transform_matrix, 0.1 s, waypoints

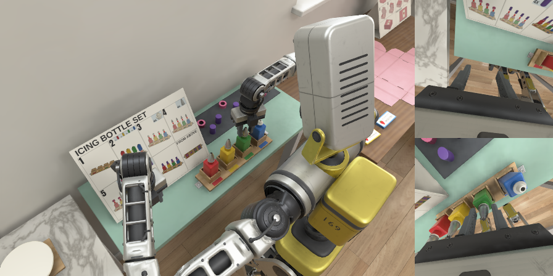R 336 -69 133, 0 0 -100, -39 -92 0, 34. L 320 370 193, 1 0 -100, -5 -100 0, 57. Base. Camera -37 497 947, 43 -43 -79, -70 -71 0
right matrix: 0.922 -0.388 -0.001 0.336 -0.388 -0.922 -0.004 -0.069 0.001 0.004 -1.000 0.133; gripper: 0.034
left matrix: 0.999 -0.047 0.009 0.320 -0.047 -0.999 0.004 0.370 0.009 -0.004 -1.000 0.193; gripper: 0.057
base: 0.000 0.000 0.000

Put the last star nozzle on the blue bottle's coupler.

right matrix: 0.923 -0.385 0.005 0.336 -0.385 -0.923 -0.002 -0.069 0.005 0.000 -1.000 0.153
left matrix: 0.998 -0.058 0.005 0.320 -0.058 -0.998 0.004 0.370 0.005 -0.004 -1.000 0.193
base: 0.000 0.000 0.001
